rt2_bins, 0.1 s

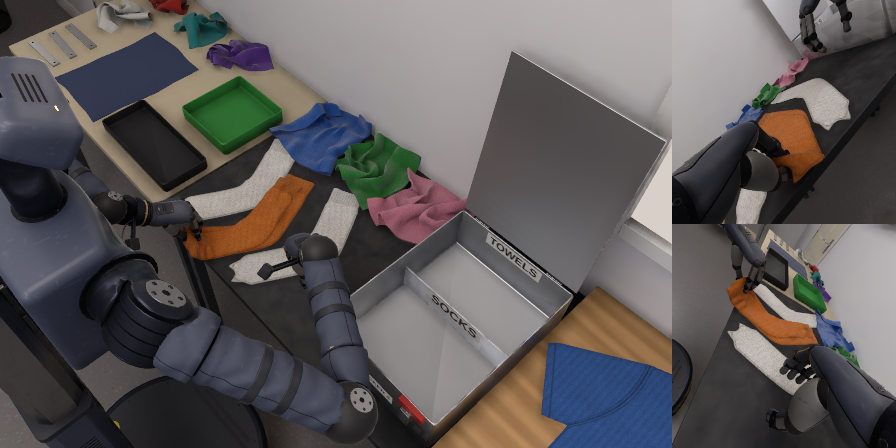R 422 -112 904, 0 0 -100, 36 93 0, 53, tips 15 13 124, 21 81 125, 4 81 125, -12 81 122, -27 82 109. L 325 168 849, 24 -9 -97, -90 35 -26, 0, tips 16 -38 125, 22 -53 126, 5 -49 126, -13 -47 121, -28 -49 109. Base. Camera -26 -738 2062, 41 46 -79, 73 -68 -1

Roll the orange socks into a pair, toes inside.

0 128 128 128 128 128 128 116 128 128 128 128 128 128 128 128 128 128 128 128 128 128 128 129 127 128 130 133 128 255 128 128 128 128 128 128 128 128 128 128 128 128 128 128 128 128 128 128
